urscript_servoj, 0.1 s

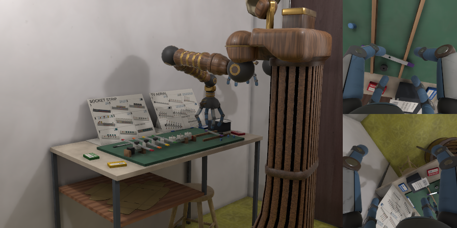R joints 102 116 -95 106 114 -79 -89, 450 -677 319, 0 0 -100, 0 100 0, 195, tips 0 -110 179, 109 0 179, 0 109 179, -109 0 179. L joints -5 100 -112 101 95 -66 -33, 477 -222 87, 0 -1 -100, 73 69 -1, 101, tips 0 60 179, 61 0 179, 0 -60 179, -61 0 179. Torso joints 345. Base. Camera -612 1918 573, 53 -83 -17, -84 -54 0
servoj([1.7800, 2.0295, -1.6501, 1.8583, 1.9944, -1.3742, -1.5522]) # right
rq_move(0) # right
set_thumb([0.000, -0.110, 0.179]) # right
set_index([0.109, 0.000, 0.179]) # right
set_middle([0.000, 0.109, 0.179]) # right
set_ring([-0.109, 0.000, 0.179]) # right
servoj([-0.0863, 1.7366, -1.9558, 1.7674, 1.6605, -1.1524, -0.5794]) # left
rq_move(124) # left
set_thumb([0.000, 0.060, 0.179]) # left
set_index([0.061, 0.000, 0.179]) # left
set_middle([0.000, -0.060, 0.179]) # left
set_ring([-0.061, 0.000, 0.179]) # left
set_torso([0.345])
set_base([0.000, 0.000, 0.0000])

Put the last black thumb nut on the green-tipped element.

servoj([1.7793, 2.0292, -1.6502, 1.8572, 1.9946, -1.3747, -1.5527]) # right
servoj([-0.1397, 1.7532, -1.9212, 1.7744, 1.6833, -1.1837, -0.6133]) # left
rq_move(151) # left
set_thumb([0.000, 0.048, 0.179]) # left
set_index([0.049, 0.000, 0.179]) # left
set_middle([0.000, -0.049, 0.179]) # left
set_ring([-0.049, 0.000, 0.179]) # left
set_torso([0.344])
set_base([0.000, 0.000, -0.0001])
